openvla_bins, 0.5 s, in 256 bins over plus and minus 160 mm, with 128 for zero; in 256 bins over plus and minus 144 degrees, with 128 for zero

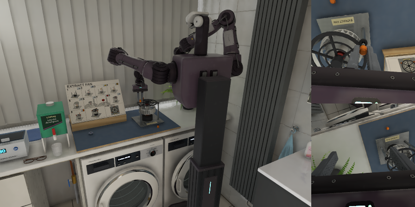R 167 -161 1487, 0 94 34, -96 10 -26, 110. L -118 -27 1577, 0 94 35, -97 9 -24, 15. Base. Camera 739, 0 -94 -34

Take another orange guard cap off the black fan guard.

128 128 128 128 128 128 255 138 144 113 128 128 128 0 128 128 128
